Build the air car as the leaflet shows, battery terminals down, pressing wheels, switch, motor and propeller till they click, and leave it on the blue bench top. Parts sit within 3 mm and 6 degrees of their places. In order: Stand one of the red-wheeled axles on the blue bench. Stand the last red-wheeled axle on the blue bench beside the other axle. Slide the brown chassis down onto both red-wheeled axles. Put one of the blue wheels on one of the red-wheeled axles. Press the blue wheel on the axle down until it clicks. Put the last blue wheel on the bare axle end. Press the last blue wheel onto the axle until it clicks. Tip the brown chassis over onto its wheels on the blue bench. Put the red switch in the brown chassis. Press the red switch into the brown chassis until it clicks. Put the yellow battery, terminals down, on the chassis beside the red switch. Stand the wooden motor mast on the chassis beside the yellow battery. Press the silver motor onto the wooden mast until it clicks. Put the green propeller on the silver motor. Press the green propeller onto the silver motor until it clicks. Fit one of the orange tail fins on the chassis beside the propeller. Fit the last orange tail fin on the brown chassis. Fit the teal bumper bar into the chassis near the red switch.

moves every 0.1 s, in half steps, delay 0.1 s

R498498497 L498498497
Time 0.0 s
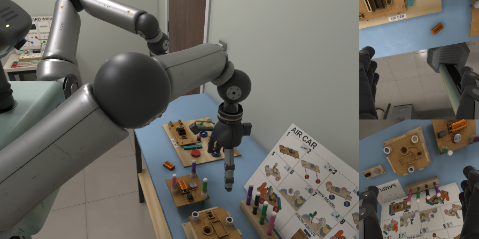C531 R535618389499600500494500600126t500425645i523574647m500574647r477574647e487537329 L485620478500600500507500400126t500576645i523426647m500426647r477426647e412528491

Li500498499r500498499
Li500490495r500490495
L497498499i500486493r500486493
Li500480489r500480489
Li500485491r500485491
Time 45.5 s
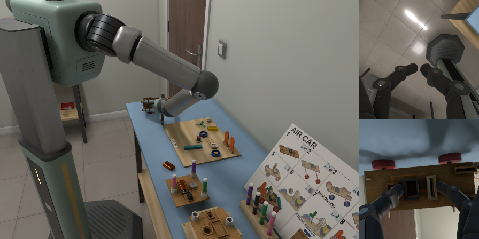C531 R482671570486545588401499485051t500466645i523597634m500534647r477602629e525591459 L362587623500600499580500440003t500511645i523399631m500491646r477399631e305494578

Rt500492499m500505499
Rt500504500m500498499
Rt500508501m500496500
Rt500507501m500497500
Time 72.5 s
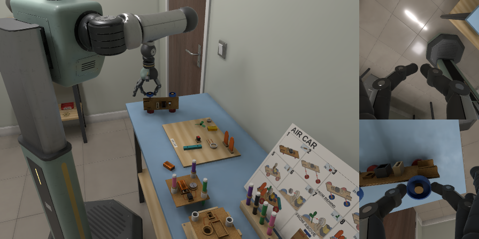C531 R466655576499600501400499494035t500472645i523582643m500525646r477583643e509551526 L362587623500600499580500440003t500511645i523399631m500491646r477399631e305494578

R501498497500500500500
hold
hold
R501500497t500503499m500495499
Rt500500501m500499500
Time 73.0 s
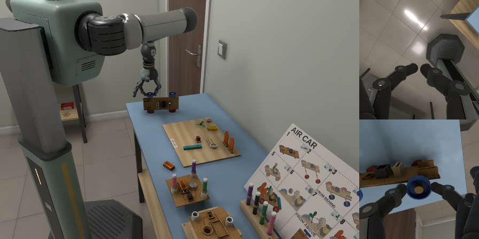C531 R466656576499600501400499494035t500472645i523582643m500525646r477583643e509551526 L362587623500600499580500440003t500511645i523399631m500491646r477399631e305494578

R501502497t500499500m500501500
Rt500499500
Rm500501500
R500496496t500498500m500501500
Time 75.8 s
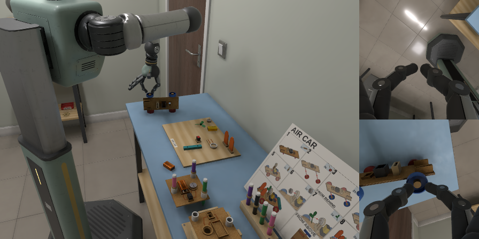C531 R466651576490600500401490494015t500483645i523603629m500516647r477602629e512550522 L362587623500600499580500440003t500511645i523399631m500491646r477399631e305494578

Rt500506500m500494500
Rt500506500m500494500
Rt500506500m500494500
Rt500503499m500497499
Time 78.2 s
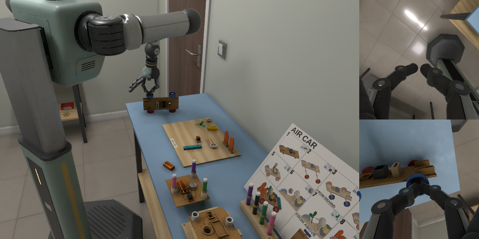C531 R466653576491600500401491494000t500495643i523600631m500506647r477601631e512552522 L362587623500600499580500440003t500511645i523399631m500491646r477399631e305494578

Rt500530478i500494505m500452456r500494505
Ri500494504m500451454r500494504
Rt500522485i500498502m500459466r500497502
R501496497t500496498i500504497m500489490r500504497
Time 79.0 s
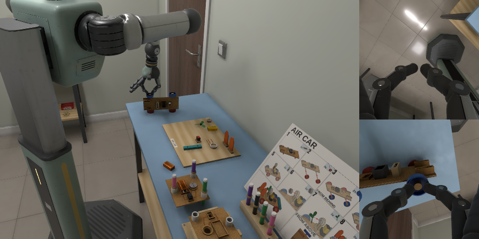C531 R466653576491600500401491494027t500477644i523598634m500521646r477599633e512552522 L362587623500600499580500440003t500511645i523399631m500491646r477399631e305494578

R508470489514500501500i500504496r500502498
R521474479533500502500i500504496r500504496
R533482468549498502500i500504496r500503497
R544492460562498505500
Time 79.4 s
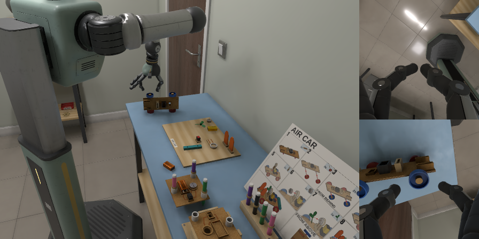C531 R468648574490599511401491493060t500461645i523599632m500538647r477600631e518549514 L362587623500600499580500440003t500511645i523399631m500491646r477399631e305494578

R545500457565500505500
R543502458564500504500
R537512464561500503500
R530528472554502502500i500504496e496568349
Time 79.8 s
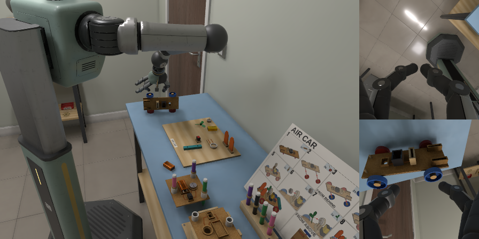C531 R477647567488584554401493488061t500460645i523599633m500538647r477602629e533559476 L363587622500600499580500440003t500511645i523399631m500491646r477399631e305494578

R529544477551502501500e485564390
R522562486546502500500
R513584490537502498500
R502576495527500499500i500504496
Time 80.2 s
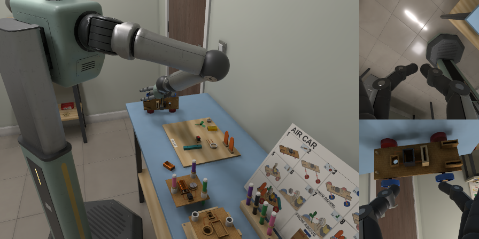C531 R483655563488559580401497487061t500460645i523598633m500538647r477602629e530574452 L362587622500600500580500440003t500511645i523399631m500491646r477399631e305494578

R498554497518500499500
R496528497
hold
Ri500504496
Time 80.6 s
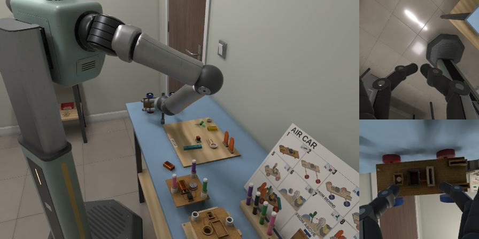C531 R483667562489548587401500488061t500460645i523598633m500538647r477602629e527584454 L363587623500600499580500440003t500511645i523399631m500491646r477399631e305494578

R497500499
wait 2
Ri500504496
R497500499
hold
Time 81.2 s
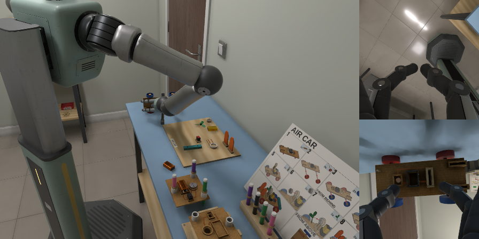C531 R483667563489548587401500487061t500460645i523598633m500538647r477602629e527585454 L362587623500600499580500440003t500511645i523399631m500491646r477399631e305494578

hold
R498504508i500504496
R496508518
R496514525
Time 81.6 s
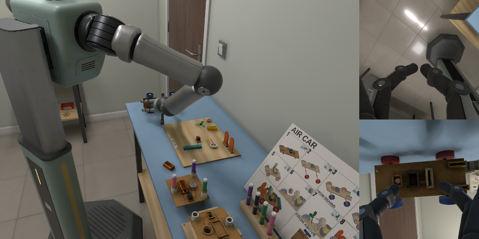C531 R483667563489548587401500487061t500460645i523597634m500538647r477602629e527585455 L362587623500600500580500440003t500511645i523399631m500491646r477399631e305494578

R495516528502498499500
R495512524e497510531
R496508518500500500500i500504497
R499504510
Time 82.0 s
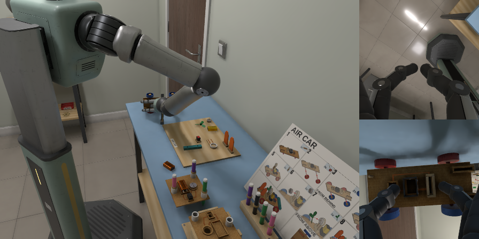C531 R482671569488547587401500486061t500460645i523597634m500538647r477602629e526588461 L362587623500600500580500440003t500511645i523399631m500491646r477399631e305493578

hold
Ri500504496
hold
Ri500504497
Ri500503498
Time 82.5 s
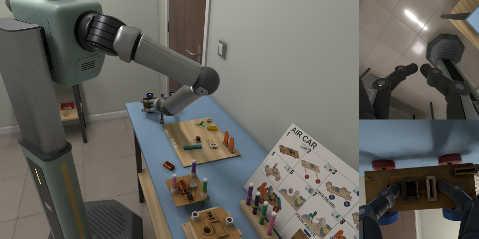C531 R482671571489547587401500487061t500460645i523599632m500538647r477602629e526589463 L362587623500600500580500440003t500511645i523399631m500491646r477399631e305493578

R501498497i500503497
hold
Ri500502498
hold
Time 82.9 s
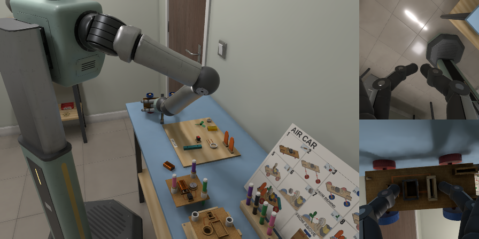C531 R482671571489547587401500487061t500460645i523600631m500538647r477602629e526589462 L362587623500600499580500440003t500511645i523399631m500491646r477399631e305493578

hold
Rt500507500m500493500
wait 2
Rt500504500
Rt500504499m500496499
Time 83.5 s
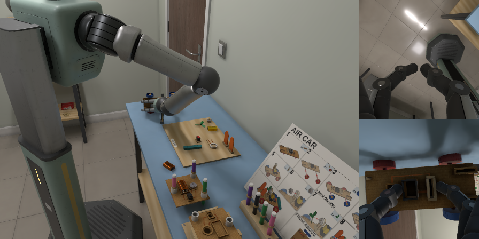C531 R482671571489547587401500487051t500465645i523601631m500533647r477602629e526589462 L362587623500600499580500440003t500511645i523399631m500491646r477399631e305493578

Rt500506499m500494499
Rt500507498m500492498
Rt500508498m500491498
Rt500508498m500489498
Rm500487498
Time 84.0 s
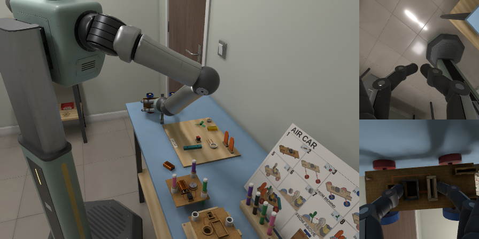C531 R482671571489547587401500487048t500467645i523601630m500533647r477602629e526589462 L362587623500600499580500440003t500511645i523399631m500491646r477399631e305493578

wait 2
R502492499497496499500
R504484503495492498500
R509482511488482495500
R512484518477468492500
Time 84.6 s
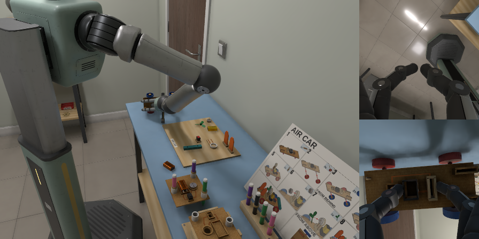C531 R482670571486549586401500484048t500467645i523601630m500533647r477602629e527586462 L362587623500600499580500440003t500511645i523399631m500491646r477399631e305493578

R518484524471460489500
R517484527468456488500
R514486529469454485500
R510488526469456481500e499438597
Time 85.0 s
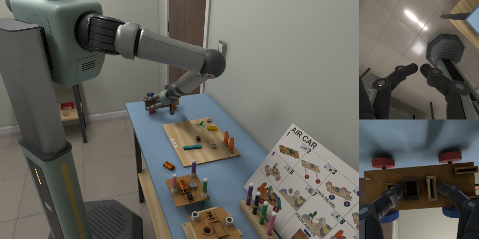C531 R485668575469566569409502458048t500467645i523601630m500533647r477602629e531574470 L363587623500600500580500440003t500511645i523399631m500491646r477399631e305493578

R506488527470456478500e488440607
R502488524471456477500e478444608
R497490524475454475500e466448612
R493494520477454471500
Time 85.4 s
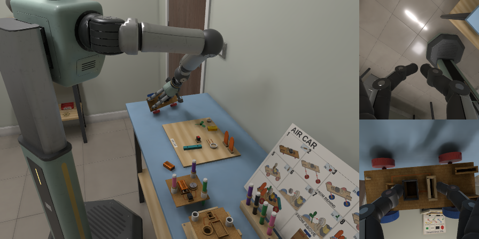C531 R487666580462583541428501431048t500467645i523601630m500533647r477602629e529562491 L362587623500600500580500440003t500511645i523399631m500491646r477399631e305494578

R489494517479454470500
R490498515481456469500
R487500510484456468500e443482587
R483500507488456466500
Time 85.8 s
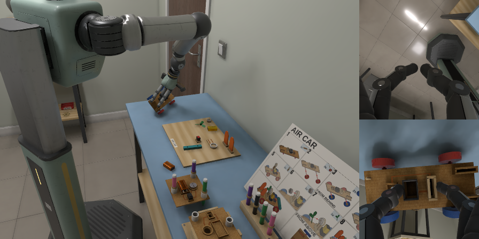C531 R485665584471595515456500410048t500467645i523602630m500533647r477602629e519552513 L362587623500600499580500440003t500511645i523399631m500491646r477399631e305494578

R484502500492456465500e445492562
R485502497495454466500e448494554
R483506491498456467500e448492547
R484508488499456466500 Le505500504
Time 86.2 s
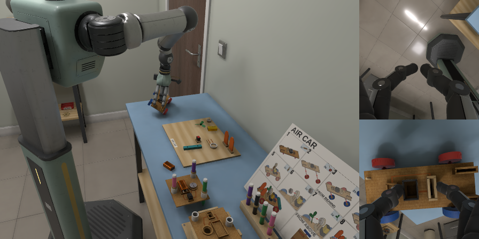C531 R482666585494600501488501401048t500467645i523602630m500533647r477602629e508550527 L362587623500600499580500440003t500511645i523399631m500491646r477399631e305493578

R489510483501458465500e458500535
R490506485506456465500e478522519
R491514475508456466500e486530512
R497512474511456466500e491526509
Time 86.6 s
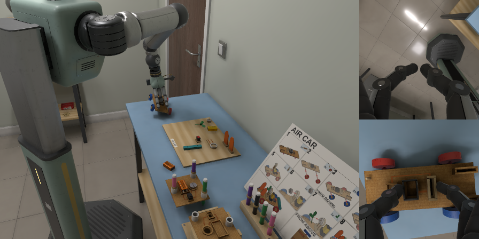C531 R480669582522597506526500403048t500467645i523602630m500533647r477602629e499551534 L362587623500600499580500440003t500511645i523399631m500491646r477399631e305494578

R500512475513460470500e496526505
R498512476513464474500e503532498
R500506484511474483500e502526495
R500504488506484490500e504518495
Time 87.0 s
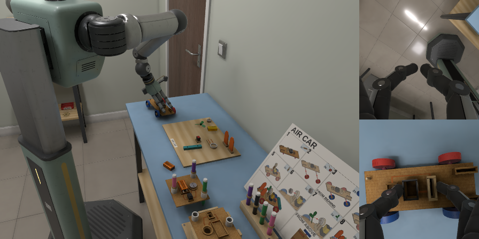C531 R480671578537591521550500414048t500467645i523602630m500533647r477602629e499556534 L362587623500600499580500440003t500511645i523399631m500491646r477399631e305494577

R501502493502494495500e502512499
hold
hold
hold
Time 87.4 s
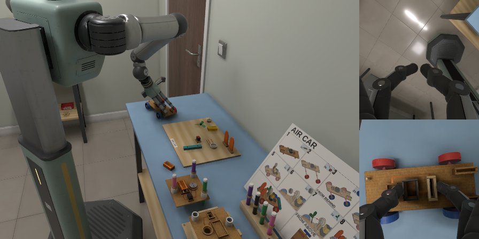C531 R480672577539588526557499418048t500467645i523602630m500533647r477602629e499558534 L362587623500600499580500440003t500511645i523399631m500491646r477399631e305493578

R501502497
R501506497
R501508497501500502500
R501506497
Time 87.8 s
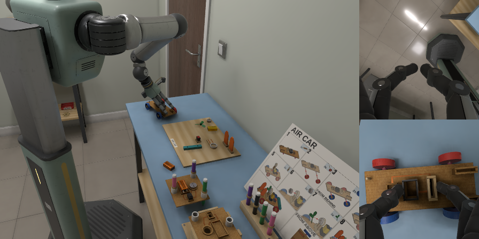C531 R480673577540588526556499417048t500467645i523602630m500533647r477602629e499559534 L362587623500600499580500440003t500511645i523399631m500491646r477399631e305494578

R501506497
R501506497
hold
hold
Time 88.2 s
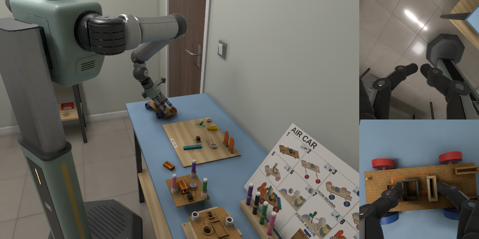C531 R480673577539588526556499417048t500467644i523602630m500533647r477602629e499559534 L362587623500600499580500440003t500511645i523399631m500491646r477399631e305493578

Rt500487500m500512500
R501504497498500501500t500479499m500513500
Rt500477499m500514500
R500504496t500477498m500506500
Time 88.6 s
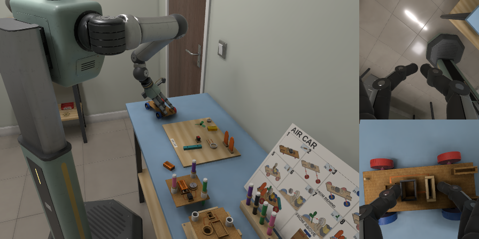C531 R480673577539588526556499417061t500461644i523602630m500539647r477602629e500559534 L362587623500600499580500440003t500511645i523399631m500491646r477399631e305493578

Rt500485499m500499500
Rt500493500m500496500
Rt500497500m500496500
R501498497t500496500
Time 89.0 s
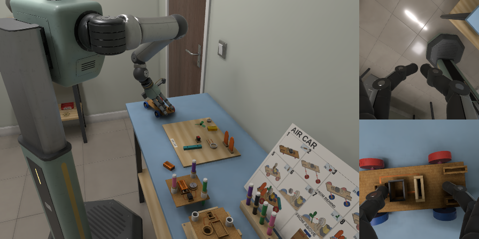C531 R480674577539589525556499417085t500441643i523602630m500544647r477602629e499559534 L362587623500600499580500440003t500511645i523399631m500491646r477399631e305494578

Rt500494499
Rt500494499
Rt500494499
Rt500494499
